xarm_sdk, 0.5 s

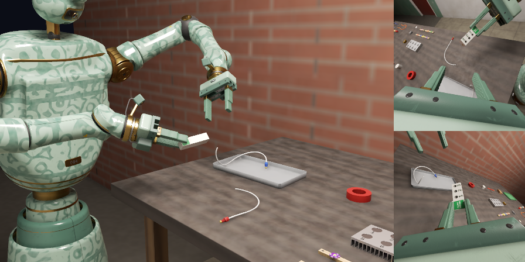R 572 69 143, 62 72 -30, 69 -33 65, 24. L 553 252 190, 46 -58 -67, -87 -17 -46, 64. Camera 1296 -704 436, -64 73 -24, 76 65 -1
right.set_servo_cartesian([572.3, 68.9, 143.3, 114.5, -44.5, 121.5])
right.set_gripper_position(188)
left.set_servo_cartesian([552.7, 252.0, 190.3, -145.6, -36.0, -101.0])
left.set_gripper_position(495)

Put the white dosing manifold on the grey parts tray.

right.set_servo_cartesian([570.5, 68.6, 143.3, 112.9, -44.6, 123.4])
right.set_gripper_position(0)
left.set_servo_cartesian([557.4, 205.8, 200.2, -136.7, -24.9, -122.8])
